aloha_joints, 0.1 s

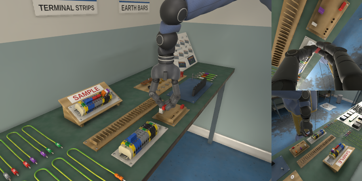R joints 127 50 -124 132 -73 15 -44, 561 -280 106, -4 -1 -100, -85 -52 4, 0, tips 0 -12 175, 15 7 176, -15 15 178. Torso joints 573. Camera 203 309 473, 60 -68 -41, -75 -66 1
[2.211, 0.871, -2.165, 2.309, -1.269, 0.268, -0.770, 0.00, 0.000, -0.012, 0.175, 0.015, 0.007, 0.176, -0.015, 0.015, 0.178, 0.573]

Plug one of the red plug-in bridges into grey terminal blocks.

[2.172, 0.771, -2.119, 2.300, -1.228, 0.291, -0.663, 0.00, 0.000, -0.009, 0.175, 0.015, 0.009, 0.177, -0.015, 0.011, 0.177, 0.574]
